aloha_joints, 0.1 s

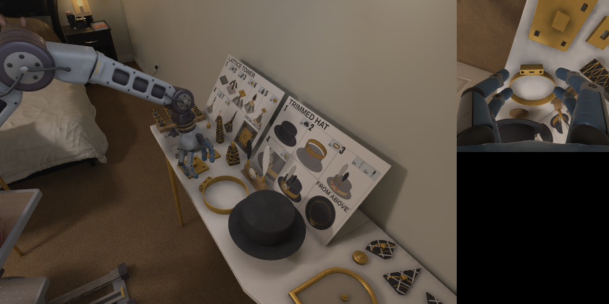R joints -26 46 81 -17 48 -16, 939 251 92, 19 -15 -97, 61 80 0, 76, tips 18 -46 147, 18 45 147, -18 45 147, -18 -45 147. Torso joints 361. Base. Camera 989 -468 764, 5 76 -65, 100 -8 -1
[-0.453, 0.797, 1.413, -0.296, 0.840, -0.279, 0.60, 0.018, -0.046, 0.147, 0.018, 0.045, 0.147, -0.018, 0.045, 0.147, -0.018, -0.045, 0.147, 0.361, 0.000, 0.000, 0.000]

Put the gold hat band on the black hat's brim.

[-0.457, 0.772, 1.439, -0.296, 0.842, -0.274, 0.61, 0.018, -0.046, 0.147, 0.018, 0.047, 0.147, -0.018, 0.047, 0.147, -0.018, -0.047, 0.147, 0.337, 0.000, 0.000, 0.000]
